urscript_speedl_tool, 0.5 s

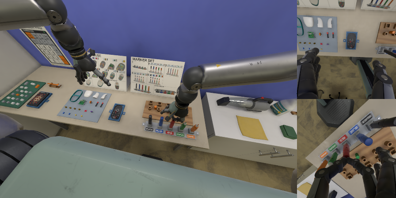R 152 533 245, 1 100 0, -71 1 70, 0, tips 0 -7 144, 23 77 145, 0 5 147, -23 78 145. L -287 378 389, 0 100 0, 98 0 -21, 126, tips 0 76 145, 23 -74 147, 0 -74 147, -23 -74 147. Base. Camera 707, 0 81 58, 100 0 0

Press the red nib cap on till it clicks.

speedl(in_tool([-0.001, 0.003, 0.015, -0.01, 0.01, 0.00]), a=5) # right
rq_move(255) # right
set_thumb([0.000, -0.026, 0.013]) # right
set_index([0.000, 0.002, -0.001]) # right
set_middle([0.000, 0.041, 0.023]) # right
set_ring([0.000, 0.002, -0.001]) # right
speedl(in_tool([0.000, 0.000, 0.000, 0.00, 0.00, 0.00]), a=5) # left
rq_move(0) # left
set_thumb([0.000, 0.000, 0.000]) # left
set_index([0.000, 0.000, 0.000]) # left
set_middle([0.000, 0.000, 0.000]) # left
set_ring([0.000, 0.000, 0.000]) # left
set_base([0.000, 0.000, 0.000])
